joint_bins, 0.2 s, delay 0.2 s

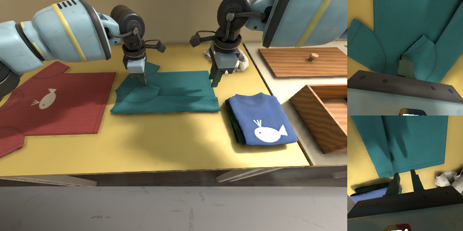R joints 140 27 -107 87 -76 81 -36, 580 -143 66, 0 0 -100, 100 5 0, 30. L joints 128 22 -96 76 -86 85 -34, 612 120 22, 0 -1 -100, -100 -5 0, 0. Torso joints 271. Base. Head 0 58. Camera 223 0 396, 53 0 -85, 0 -100 0

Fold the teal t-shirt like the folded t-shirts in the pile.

128 128 128 128 128 128 128 69 128 123 129 115 129 129 120 0 128 128 128 128 128 128
